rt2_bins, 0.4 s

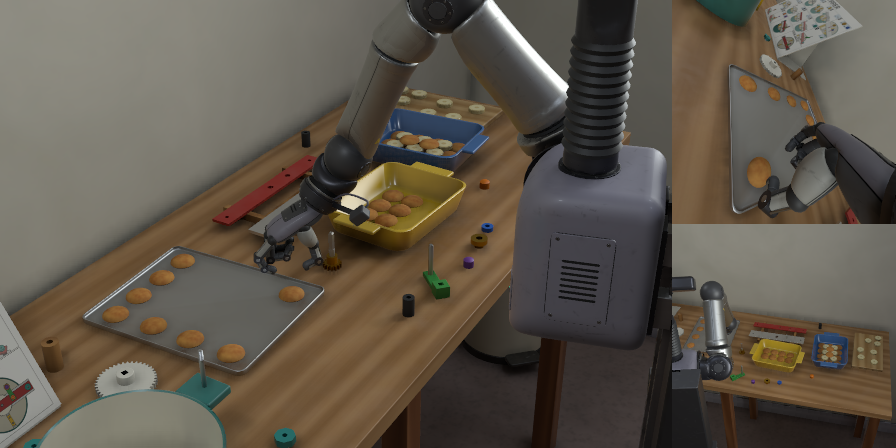R 472 -117 47, 0 0 -100, 87 48 0, 25, tips 14 14 90, 13 65 91, 6 37 62, -8 34 55. Base. Camera 17 1021 822, 27 -83 -49, -95 -30 -3

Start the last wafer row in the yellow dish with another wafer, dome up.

0 128 129 128 128 128 128 175 128 128 128 128 128 128 128 128 128 128 128 128 128 128 128
